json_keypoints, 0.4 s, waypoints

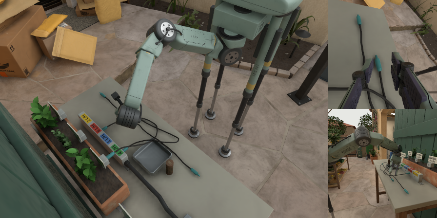R 709 -211 914, -48 -60 -64, -88 34 34, 34. Base. Camera 1126 325 1709, -49 -38 -78, -61 79 0
{"arm": {"points": [766.6, -139.6, 990.6, 732.2, -220.5, 904.6, 685.1, -202.2, 923.1]}, "base": [0.0, 0.0, 0.000]}

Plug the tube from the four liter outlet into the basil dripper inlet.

{"arm": {"points": [763.2, -139.7, 986.4, 730.9, -221.4, 900.4, 683.3, -204.1, 918.7]}, "base": [0.2, 0.0, 0.000]}
